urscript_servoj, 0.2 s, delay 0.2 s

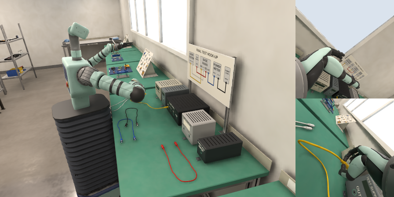R joints 53 59 -68 124 35 -52 61, 454 -89 944, 32 10 -94, 65 71 29, 1, tips 14 29 90, 17 48 91, 6 38 52. L joints 31 66 -1 117 121 -32 80, 467 194 1312, -2 -98 18, -100 2 3, 81, tips 13 10 103, 18 -89 104, 3 -89 105. Torso joints 296. Base. Camera -135 -1375 1553, 40 82 -42, 88 -46 -7
servoj([0.9314, 1.0243, -1.1837, 2.1614, 0.6132, -0.9108, 1.0624]) # right
rq_move(252) # right
set_thumb([0.014, 0.029, 0.090]) # right
set_index([0.017, 0.048, 0.091]) # right
set_middle([0.006, 0.038, 0.052]) # right
servoj([0.5453, 1.1537, -0.0150, 2.0422, 2.1112, -0.5640, 1.3994]) # left
rq_move(0) # left
set_thumb([0.013, 0.010, 0.103]) # left
set_index([0.018, -0.089, 0.104]) # left
set_middle([0.003, -0.089, 0.105]) # left
set_torso([0.296])
set_base([0.000, 0.000, 0.0000])

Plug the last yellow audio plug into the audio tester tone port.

servoj([1.2070, 0.8404, -1.4159, 1.8965, 0.8211, -0.7244, 0.7378]) # right
rq_move(255) # right
set_thumb([0.016, 0.039, 0.085]) # right
set_index([0.017, 0.039, 0.086]) # right
servoj([0.5472, 1.1577, -0.0122, 2.0435, 2.1133, -0.5639, 1.4027]) # left
set_torso([0.294])
set_base([0.000, 0.000, 0.0002])
